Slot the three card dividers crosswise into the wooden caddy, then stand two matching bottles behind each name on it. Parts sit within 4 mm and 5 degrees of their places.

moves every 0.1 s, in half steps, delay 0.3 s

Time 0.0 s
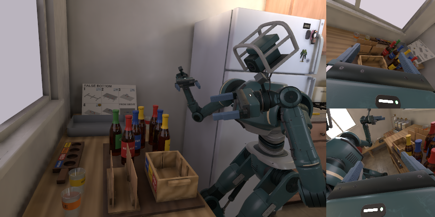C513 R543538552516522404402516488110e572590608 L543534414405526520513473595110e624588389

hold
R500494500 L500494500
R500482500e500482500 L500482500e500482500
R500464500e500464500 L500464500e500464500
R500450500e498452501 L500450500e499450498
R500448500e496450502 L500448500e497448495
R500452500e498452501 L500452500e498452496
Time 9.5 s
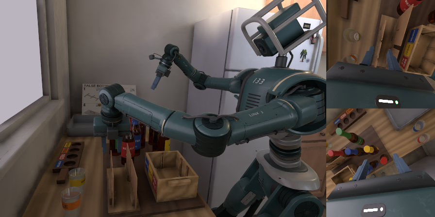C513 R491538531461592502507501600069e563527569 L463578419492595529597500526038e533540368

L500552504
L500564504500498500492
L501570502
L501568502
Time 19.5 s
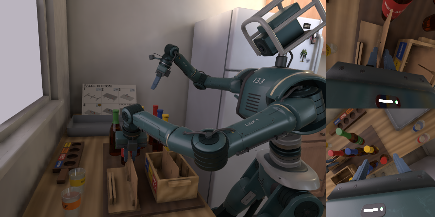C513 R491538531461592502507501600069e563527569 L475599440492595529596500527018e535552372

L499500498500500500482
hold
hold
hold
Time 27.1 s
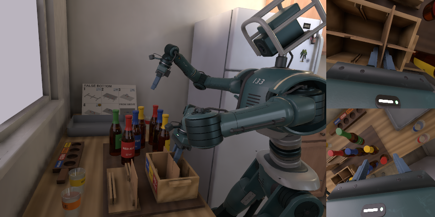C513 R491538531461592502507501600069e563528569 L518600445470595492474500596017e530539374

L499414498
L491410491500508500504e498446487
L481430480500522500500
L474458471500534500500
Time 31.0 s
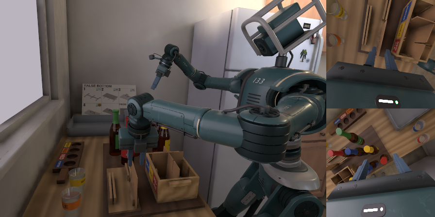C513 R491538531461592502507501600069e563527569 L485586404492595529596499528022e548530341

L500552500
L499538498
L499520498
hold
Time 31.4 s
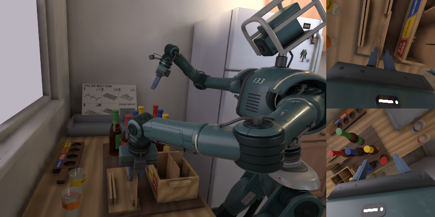C513 R491538531461592502507501600069e563527569 L485599405491595529596500527018e548535342

hold
L500498500500500500482
hold
hold
hold
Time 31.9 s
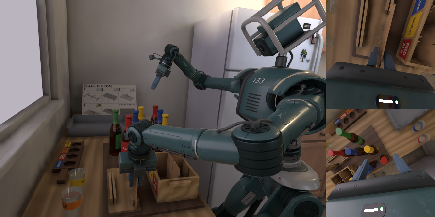C513 R491538531461592502507501600069e563527569 L486601405491595529596500527018e548536342

hold
hold
L500478500e497486499
L500452500e498476496
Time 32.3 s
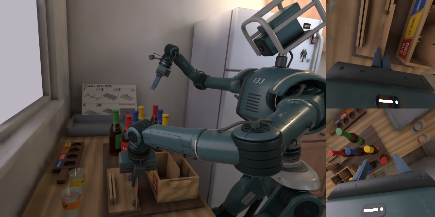C513 R491538531461592502507501600069e563527569 L485601405491595529596500527003e548536342

L500428500500496500500e501468493
L500418500500488500500
L498412501503476501500
L497416499503466501500
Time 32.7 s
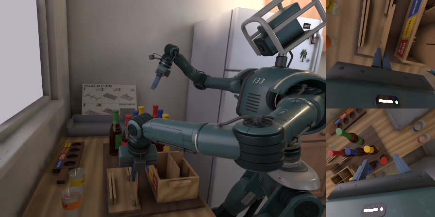C513 R491538531461592502507501600069e563527569 L485590404490595529595501530003e549532341

L497422499501462502500
L502428504501460502500
L512444510502460504500
L522462516502460504500
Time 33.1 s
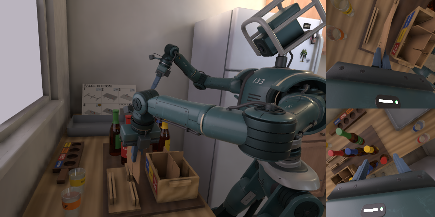C513 R491538531461592502507501600069e563527569 L485575404483595527587501549003e550526339

L531482522501460502500
L540496527503460501500
L544504529503460501500
L547504530504460503500
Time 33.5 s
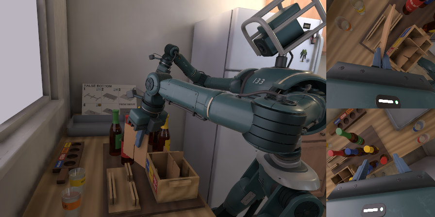C513 R491538531461592502507501600069e563527569 L489566407474594522570503572003e551522337

L546504533501460502500e490492507
L548504532501460502500e486488512
L547506530503460501500
L547506530503460501500
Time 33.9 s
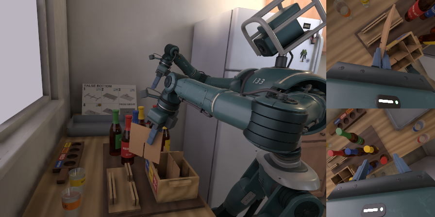C513 R491538531461592502507501600069e563527569 L500566414465593514543503590003e551521338

L547506530503458501500
L547504530501458502500
L549506529501460502500
L549506531501460502500
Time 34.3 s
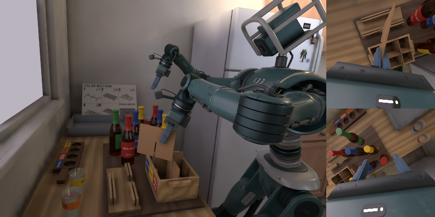C513 R491538531461592502507501600069e563527569 L508567420461592506519502598003e546520343

L549506529503460501500
L546504528503462501500
L536504522501470502500
L526502516501478502500
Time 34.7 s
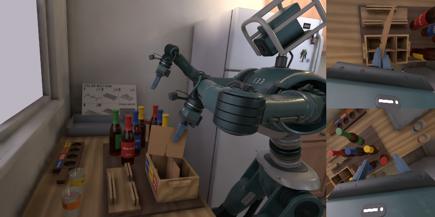C513 R491538531461592502507501600069e563527569 L520569426459591494487501599003e538520353

L513502509500488500500
L505500502500494500500
hold
L500500500
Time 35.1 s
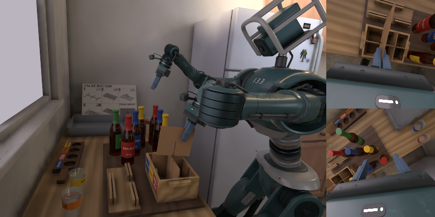C513 R491538531461592502507501600069e563527569 L524569429459591489473500596003e534520361

hold
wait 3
L496502497
L494504496500502500500
L495510498
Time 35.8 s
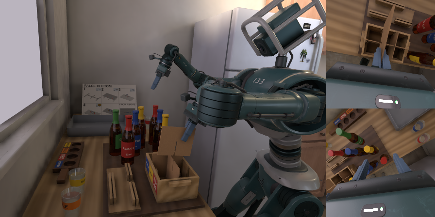C513 R491538531461592502507501600069e563527569 L524569429459591488473500596003e534520361

L498516501
L500520500
L500522500
L500522500
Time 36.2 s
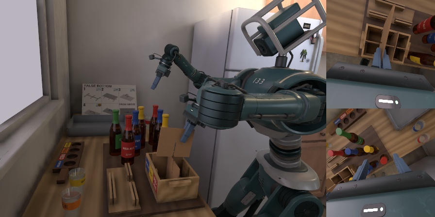C513 R491538531461592502507501600069e563527569 L524571429459591489474500596003e534521360

L502524499
L500524500e500506500
L500524500
L500520500
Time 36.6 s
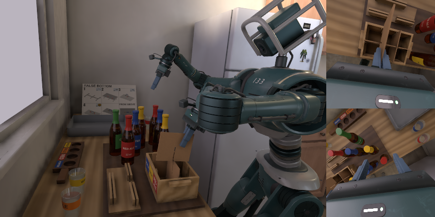C513 R491538531461592502507501600069e563527569 L524576429459591489474500596003e534524360

L500520500
L503516501
L506512504
L508508503
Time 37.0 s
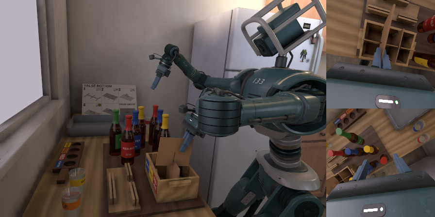C513 R491538531461592502507501600069e563527569 L524580429459591489474500597003e534526360

L505506502502500499500
L500506500504500494500
L497510499504500487500
L495516498504500482500
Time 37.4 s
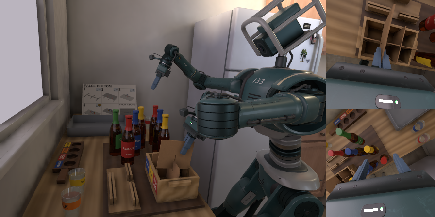C513 R491538531461592502507501600069e563527569 L525582429459590489474500597003e534527361

L492522497505500484500
L495534498503500489500
L497542499
L500548500
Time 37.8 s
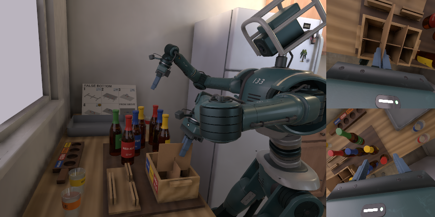C513 R491538531461592502507501600069e563527569 L523586429470595492474499596003e536529358

L499548498
L499544498
L500536500
L500524500e499508507
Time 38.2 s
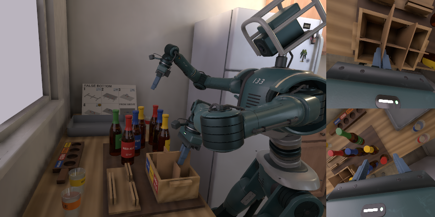C513 R491538531461592502507501600069e563527569 L523596429471595493474499596003e536534358

L500516500e498500505
hold
L500504500
hold
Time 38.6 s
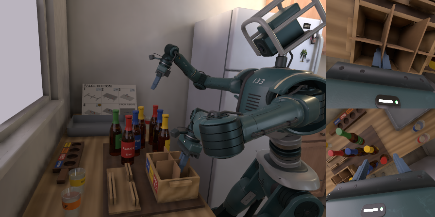C513 R491538531461592502507501600069e563527569 L523600429470595492474500596003e536536358

hold
L500504500501500497514
hold
hold
hold
